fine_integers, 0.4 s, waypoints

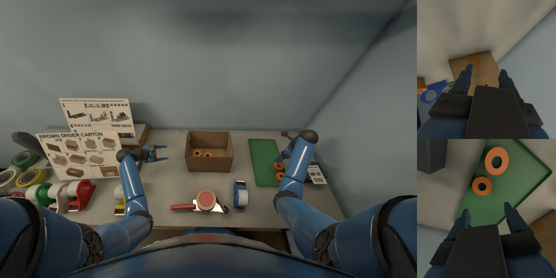R 531 -437 124, 13 9 -99, -61 79 -1, 76. L 560 265 125, 48 -61 -62, 85 14 51, 60. Base. Head 0 52. Camera 105 0 844, 61 0 -79, 0 -100 0
53105,-43749,12398,-9602,28354,627,7633,55984,26468,12514,16292,15479,-988,6028,0,0,0,5,9092

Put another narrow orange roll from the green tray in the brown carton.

51802,-46181,9543,-9158,28991,495,7633,55974,26493,12509,16293,15481,-987,6028,4,4,-1,1,9092
